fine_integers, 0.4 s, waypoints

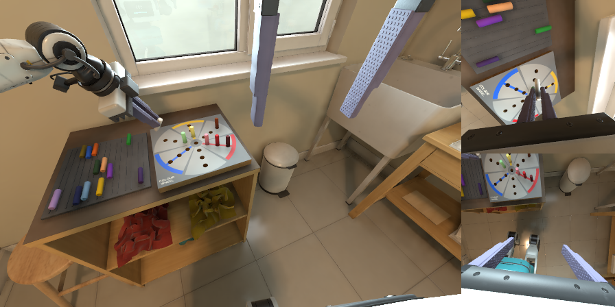R 342 -147 324, 0 0 -100, 0 -100 0, 128. L 624 157 149, 41 -27 -87, 91 10 40, 13. Base. Camera 150 -12 450, 70 -10 -71, -15 -99 0
34243,-14704,32389,31410,-1,11,12800,62376,15682,14866,18214,19022,1268,1344,0,0,0

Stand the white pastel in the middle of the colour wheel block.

34250,-14708,32400,31420,4,-1,12800,63396,6192,11837,10821,21776,-3027,958,7,-1,-1
